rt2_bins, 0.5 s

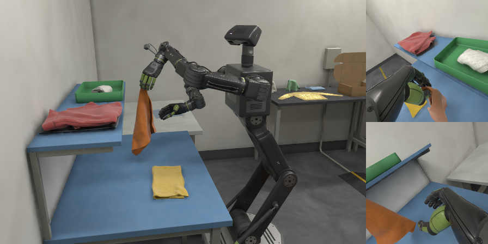R 464 -130 1029, 75 53 -38, 58 -82 0, 46, tips 15 16 124, 21 77 125, 4 77 125, -12 79 122, -28 80 109. L 575 14 1236, 33 -19 -93, -48 -88 0, 0, tips 14 -43 122, 21 -57 124, 4 -58 124, -13 -55 122, -28 -56 109. Base. Camera 624 1635 1574, -14 -94 -31, -99 16 -1

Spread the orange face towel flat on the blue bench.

0 128 128 128 128 128 128 133 128 128 128 128 128 128 128 128 128 128 128 128 128 128 128 128 128 128 128 128 128 255 128 128 128 128 128 128 128 128 128 128 128 128 128 128 128 128 128 128
